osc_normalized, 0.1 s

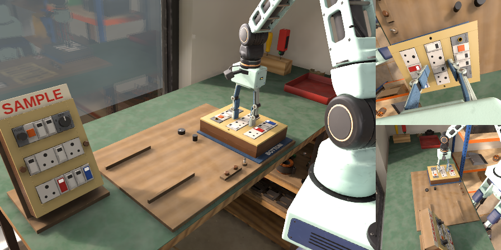R 393 -274 90, 0 0 -100, 98 -19 0, 59. Base. Camera -5 668 611, 48 -73 -49, -83 -56 2

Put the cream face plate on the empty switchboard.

[0.001, 0.000, -0.020, 0.000, 0.000, 0.000, 0.15, 0.000, 0.000, 0.000]
